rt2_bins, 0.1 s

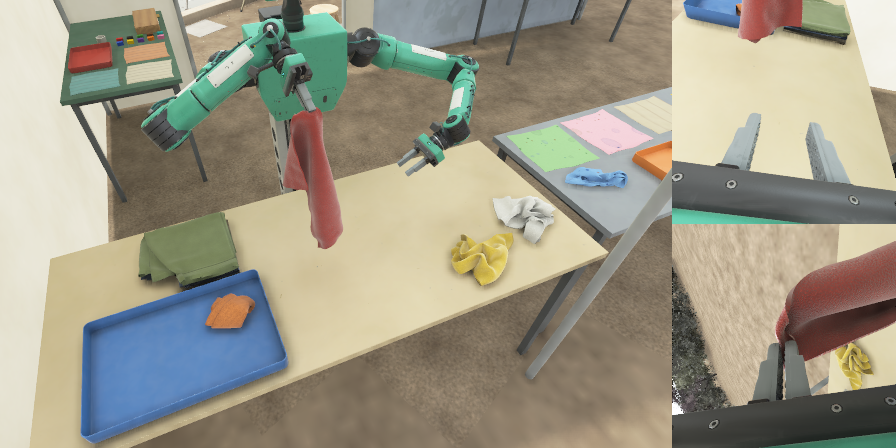R 558 -106 1338, 80 15 -58, -57 -10 -82, 4. L 510 224 1019, 3 -87 -49, -100 -4 1, 45. Base. Camera 1454 -362 1870, -66 23 -72, 35 94 -2

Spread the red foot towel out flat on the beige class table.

0 128 128 128 128 128 128 255 125 124 128 126 127 133 151 128 128 128
